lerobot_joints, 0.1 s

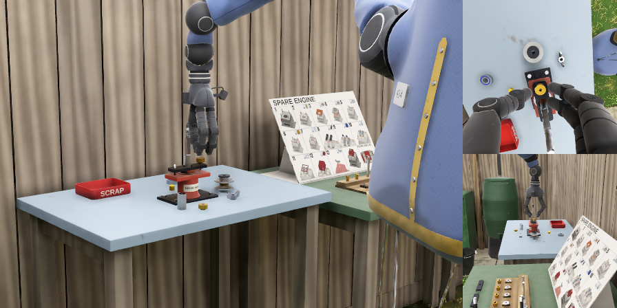R joints 24 120 -52 106 -58 22 -9, 354 -857 942, 0 4 -100, -19 98 4, 28, tips 0 -26 177, 15 24 178, -15 25 178. Torso joints 646. Base. Camera 773 1176 1322, -24 -95 -19, -97 24 1
{"j1.pos": 23.7, "j2.pos": 120.5, "j3.pos": -52.4, "j4.pos": 106.3, "j5.pos": -58.2, "j6.pos": 21.9, "j7.pos": -8.6, "grip.pos": 18, "thumb_x.pos": 0.0, "thumb_y.pos": -26.0, "thumb_z.pos": 176.5, "index_x.pos": 15.2, "index_y.pos": 24.4, "index_z.pos": 178.3, "middle_x.pos": -15.2, "middle_y.pos": 24.9, "middle_z.pos": 177.7, "t1.pos": 646.4, "forward.pos": 0.0, "left.pos": 0.0, "turn_left.pos": 0.0}

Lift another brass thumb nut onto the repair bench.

{"j1.pos": 23.4, "j2.pos": 119.3, "j3.pos": -53.3, "j4.pos": 106.0, "j5.pos": -57.3, "j6.pos": 20.5, "j7.pos": -8.4, "grip.pos": 19, "thumb_x.pos": 0.0, "thumb_y.pos": -26.0, "thumb_z.pos": 176.6, "index_x.pos": 15.2, "index_y.pos": 24.5, "index_z.pos": 178.2, "middle_x.pos": -15.2, "middle_y.pos": 25.0, "middle_z.pos": 177.6, "t1.pos": 646.4, "forward.pos": 0.1, "left.pos": -0.1, "turn_left.pos": 0.0}
